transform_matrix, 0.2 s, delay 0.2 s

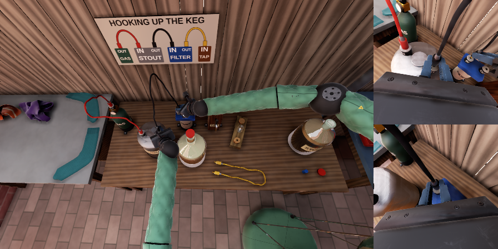R 1050 283 240, 67 34 -66, 46 -89 0, 18. L 961 449 283, 84 0 -54, 0 -100 0, 18. Base. Camera 520 458 1125, 42 -17 -89, -47 -88 -5
right matrix: 0.587 0.461 0.666 1.050 0.307 -0.887 0.344 0.283 0.749 0.002 -0.662 0.240; gripper: 0.018
left matrix: 0.537 0.001 0.844 0.961 0.001 -1.000 0.001 0.449 0.844 0.001 -0.537 0.283; gripper: 0.018
base: 0.000 0.000 0.000

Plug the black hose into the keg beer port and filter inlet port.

right matrix: 0.586 0.461 0.666 1.050 0.306 -0.887 0.345 0.284 0.750 0.002 -0.661 0.230; gripper: 0.000
left matrix: 0.537 0.001 0.844 0.960 0.002 -1.000 0.000 0.449 0.844 0.002 -0.537 0.273; gripper: 0.000
